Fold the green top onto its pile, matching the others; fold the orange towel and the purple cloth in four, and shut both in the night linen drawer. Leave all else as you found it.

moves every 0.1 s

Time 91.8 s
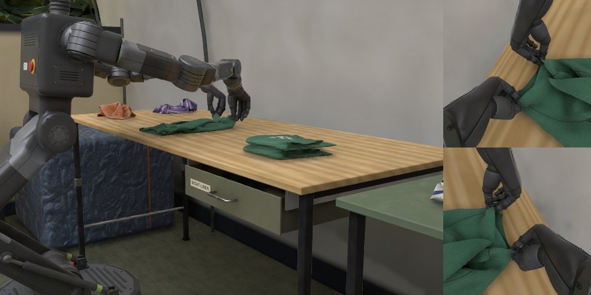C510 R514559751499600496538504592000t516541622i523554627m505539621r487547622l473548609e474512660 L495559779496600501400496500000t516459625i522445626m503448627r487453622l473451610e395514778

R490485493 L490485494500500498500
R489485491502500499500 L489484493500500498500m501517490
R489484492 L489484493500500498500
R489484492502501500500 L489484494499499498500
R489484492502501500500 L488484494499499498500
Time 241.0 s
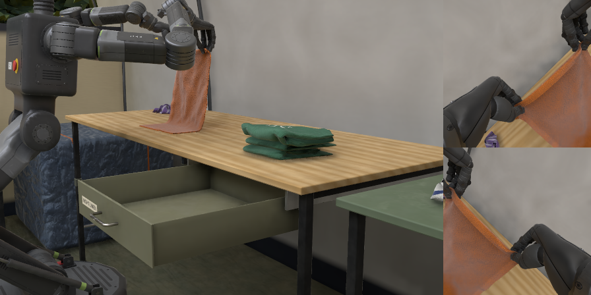C510 R486493739522594526562466571000t515539625i521552626m505553626r487547622l472548610e469494641 L457493784532594510410534472000t516464625i521450626m504450626r487453622l473451609e345460802

R510511506 L510511506500499502500
R510511506499501501500 L510511506499499502500
R510511506498501501500 L510511506e510502498
R510511506 L510511506500500501500
R510511506499500501500 L510511506500500502500
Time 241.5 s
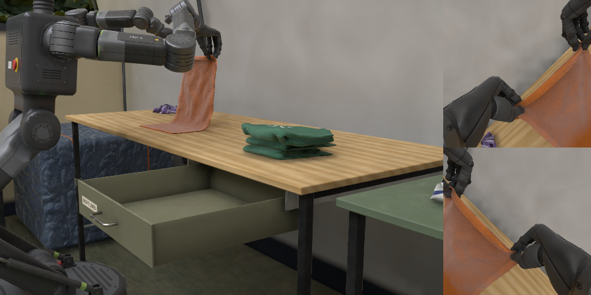C510 R491498743521595523563469571000t515539625i521552626m505553626r487547622l472548610e468496643 L462498787530595509410531471000t516464625i521450626m504450626r487453622l473451609e350461801

R510512506499501501500 L510512506
R511510506499501501500 L510511507500499501500
R511511506499501501500 L510511507500499501500
R510511506499500501500 L510511506499499502500
R510511506499500501500 L510510506
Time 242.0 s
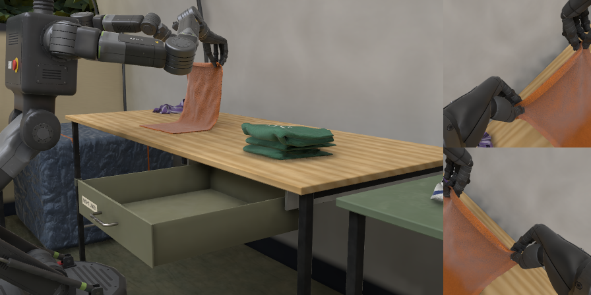C510 R497506747519596521564472571000t515539625i521552626m505553626r487547622l472548610e468498646 L468506791526596509409528469000t516464625i521450626m504450626r487453622l473451609e355464800

R510511506499501501500 L510511506500499502500
R510511506499501501500 L510511506
R510511506499501501500 L510511506500500502500
R510511506499500501500 L510511507
R510510506 L509510506499499501500
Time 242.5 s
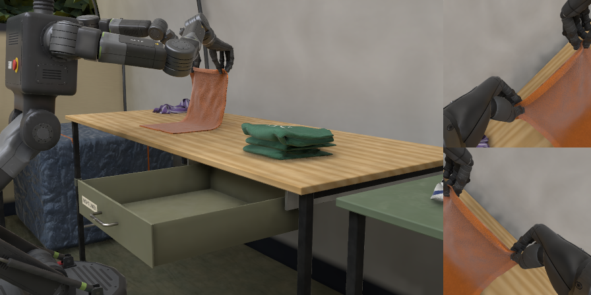C510 R503512750517597518566475571000t515539625i521552626m505553626r487547622l472548610e467500650 L473512795523597508408525469000t516464625i521450626m504450626r487453622l473451609e361468798

R506506503499500500500 L505506503
hold
L499498499
L499498499
hold
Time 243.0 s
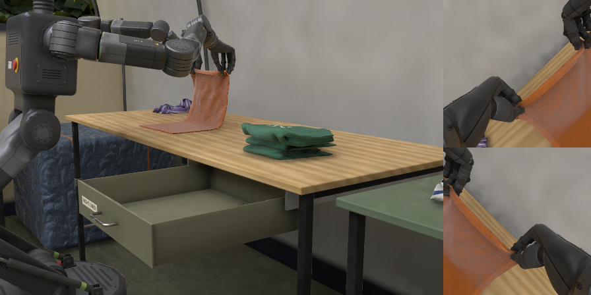C510 R504514751517597518565476572000t515539625i521552626m505553626r487547622l472548610e466500652 L474513796523597508409524468000t516464625i521450626m504450626r487453622l473451609e363469798

hold
hold
hold
hold
hold
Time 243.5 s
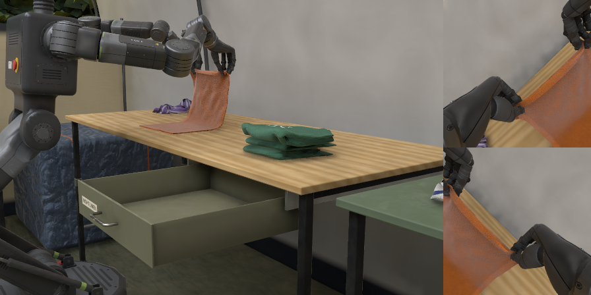C510 R504514751517597518566476572000t515539625i521552626m505553626r487547622l472548610e466500652 L474514796523597508409524468000t516464625i521450626m504450626r487453622l473451609e363469798

hold
hold
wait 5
R494502496501500500500 L493502496e496496501
R488505492 L487506492501500499500e491498504
R484507489502501499500e502508485 L484507490501500498500
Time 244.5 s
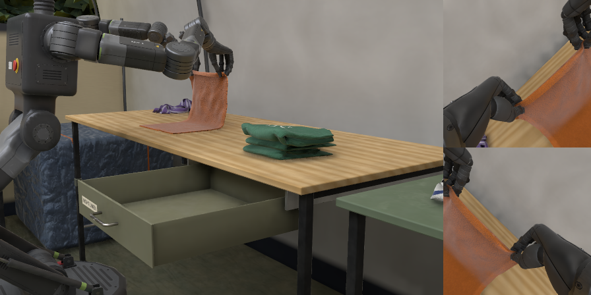C510 R501515749517597519566475571000t515539625i521552626m505553626r487547622l472548610e467502650 L471516794524597509409525468000t516464625i521450626m504450626r487453622l473451609e361468799

R484506489502501498500 L485507490501500498500
R485507490 L485506490
R486509490501500499500 L485508490501501499500
R486508490 L485508490501501498500
R485507490502500499500 L485508490
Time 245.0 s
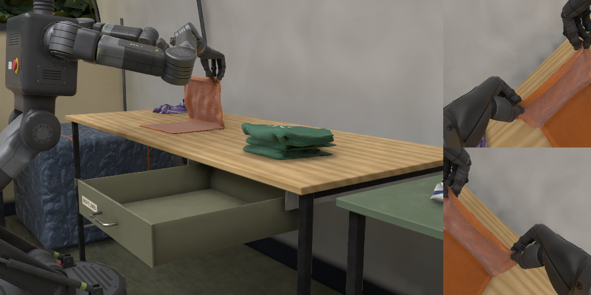C510 R494520744520596521566471570000t515539625i521552626m505553626r487547622l472548610e467506642 L464520789527596510409529469000t516464625i521450626m504450626r487453622l473451609e355470802

R485507490 L485507490500500498500
R485508490501500499500 L485507490
R486509491501500498500 L486509491501500498500
R487509492502500498500 L487510492501500498500
R488511492502500499500 L488511493501500498500
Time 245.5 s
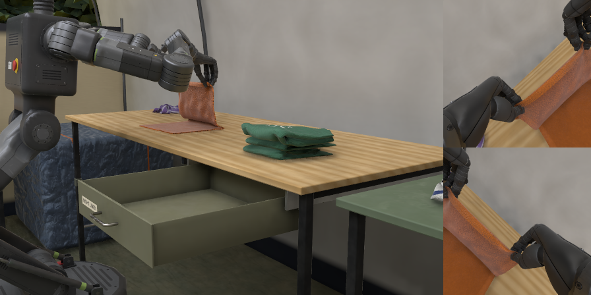C510 R487524740522595524565468569000t515539625i521552626m505553626r487547622l472548610e466511636 L458524785531595511411532469000t516464625i521450626m504450626r487453622l473451609e349474804

R488510492502499499500 L489510493501500498500e494507503
R489510492501500498500 L488511492e495505502
R489510492501500498500 L488510492501500498500
R488510492502500499500 L488510492
R488512492502500499500 L488511492500500498500
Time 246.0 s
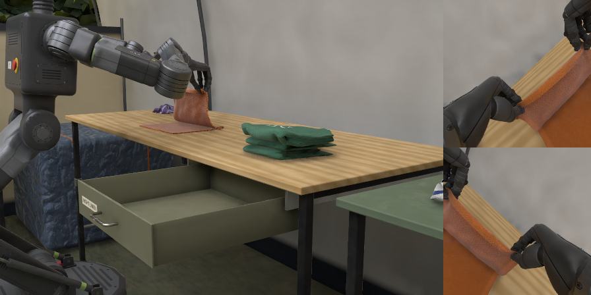C510 R482530737524593527564464568000t515539625i521552626m505553626r487547622l472548610e464516631 L452530781534593512412536470000t516464625i521450626m504450626r487453622l473451609e346478806

R489511492502500498500 L488510493500500497500
R488511493502500498500 L488511493501500497500
R488510492502500498500 L488511492501500498500
R489510492 L488510492501500498500
R489510492501500498500 L489510492501500498500
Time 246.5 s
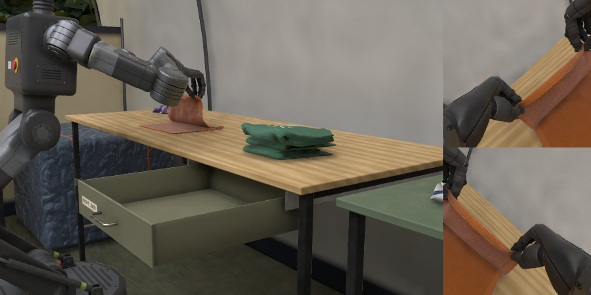C510 R476536733527591530562459567000t515539625i521552626m505553626r487547622l472548610e462521626 L446536777538591514414541470000t516464625i521450626m504450626r487453622l473451609e343484807

R488511493502500498500e497507491 L489511493501500498500
R488511492 L488511493501500498500e496507501
R488511492502500499500 L488511492501500498500
R489511492502500498500 L489510493501500497500
R489513493502500498500 L488513493500500497500
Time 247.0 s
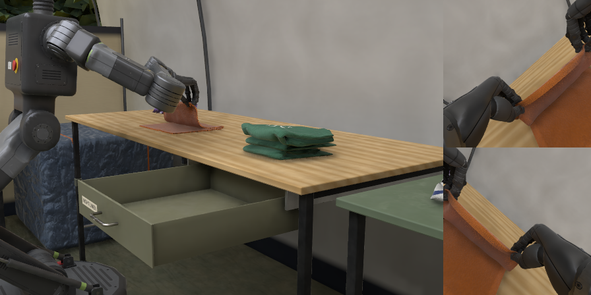C510 R471542729530590533561456565000t515539625i521552626m505553626r487547622l472548610e459525621 L441542774542590515415544471000t516464625i521450626m504450626r487453622l473451609e340489808

R489514493502500498500 L488514493501500497500
R489514493502500498500 L489514493501500497500
R489514492502500498500 L489514493501500497500
R489513492502500498500 L489514493501500498500
R489514493502500498500 L489514493501500498500
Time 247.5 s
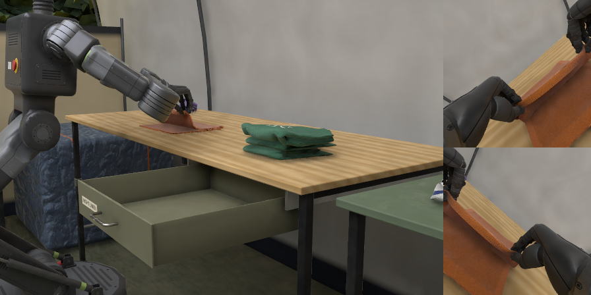C510 R465550726533587536560451563000t515539625i521552626m505553626r487547622l472548610e455531617 L436550770546587517418549472000t516464625i521450626m504450626r487453622l473451609e337497807

R489514493502500498500 L489514493501500497500
R489514493502500498500 L489513493501500497500e497511499
R490512493502500498500 L489512493501500497500e498509499
R493508495502500498500 L493508495
hold
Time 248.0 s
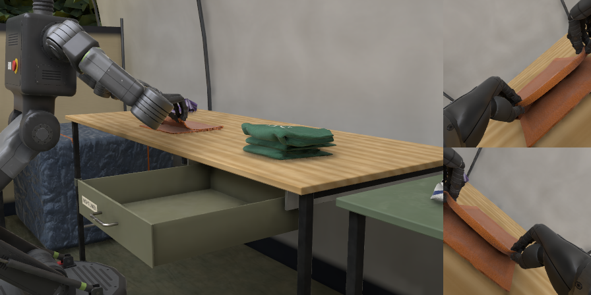C510 R461556723536585539558447562000t515539625i521552626m505553626r487547622l472548610e451535613 L431556768550585518420553472000t516464625i521450626m504450626r487453622l473451609e336502807

hold
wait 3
R500499500 L500499500
R501499500
hold
hold
